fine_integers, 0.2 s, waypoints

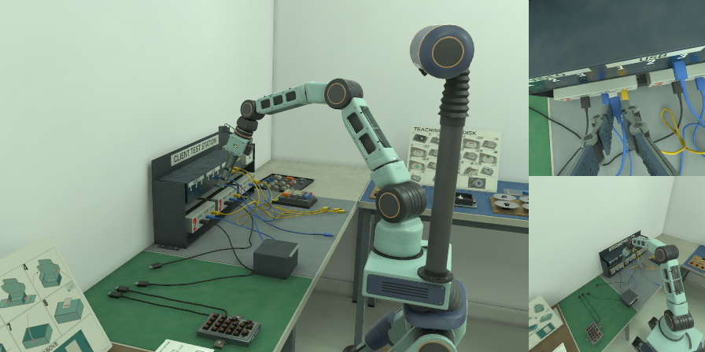R 664 -206 1005, 38 5 -92, 10 -100 -2, 15. Base. Camera -61 1463 1536, 31 -91 -27, -94 -33 2
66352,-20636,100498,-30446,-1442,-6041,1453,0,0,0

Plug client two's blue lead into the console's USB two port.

67818,-24953,100671,-30665,-381,-6191,0,26,-72,0
